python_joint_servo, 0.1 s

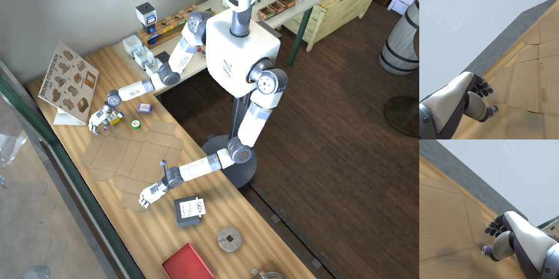R joints 24 13 13 54 28 -36 -30, 663 -390 851, 21 0 -98, 98 -2 21, 29, tips 15 25 124, 21 68 125, 4 70 125, -12 71 122, -27 72 109. L joints 28 10 -31 59 13 -31 12, 669 116 850, 20 -5 -98, -94 25 -21, 32, tips 15 -23 124, 21 -70 126, 4 -70 125, -12 -71 122, -27 -72 109. Torso joints 882. Base. Camera 759 661 2244, -33 -39 -86, -77 63 2
right.servo_j([0.424, 0.219, 0.232, 0.947, 0.496, -0.621, -0.530])
right.gripper.move(0.029)
right.move_thumb(0.015, 0.025, 0.124)
right.move_index(0.021, 0.068, 0.125)
right.move_middle(0.004, 0.070, 0.125)
right.move_ring(-0.012, 0.071, 0.122)
right.move_little(-0.027, 0.072, 0.109)
left.servo_j([0.485, 0.170, -0.549, 1.032, 0.228, -0.549, 0.204])
left.gripper.move(0.032)
left.move_thumb(0.015, -0.023, 0.124)
left.move_index(0.021, -0.070, 0.126)
left.move_middle(0.004, -0.070, 0.125)
left.move_ring(-0.012, -0.071, 0.122)
left.move_little(-0.027, -0.072, 0.109)
torso.move(0.882)
base.move(0.000, 0.000, 0.000)

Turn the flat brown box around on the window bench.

right.servo_j([0.456, 0.231, 0.217, 0.831, 0.565, -0.545, -0.602])
right.gripper.move(0.031)
right.move_thumb(0.015, 0.023, 0.124)
right.move_index(0.021, 0.070, 0.125)
right.move_middle(0.004, 0.069, 0.125)
left.servo_j([0.504, 0.144, -0.562, 0.930, 0.240, -0.472, 0.185])
left.gripper.move(0.031)
left.move_thumb(0.015, -0.024, 0.124)
